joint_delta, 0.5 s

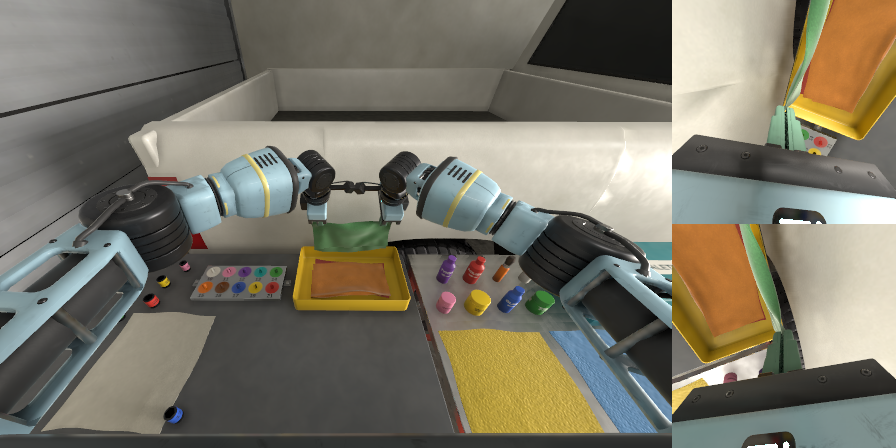R joints 91 21 -78 68 63 -80 -44, 642 -143 210, 34 0 -94, 94 1 34, 2. L joints 101 7 -96 57 76 -73 -37, 642 47 213, 34 0 -94, -94 0 -34, 2. Torso joints 501. Base. Head 0 40. Camera 120 0 636, 77 0 -64, 0 -100 0

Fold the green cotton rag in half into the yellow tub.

R500500500501500500501498 L500500500501500500501499 B500500500 E500500
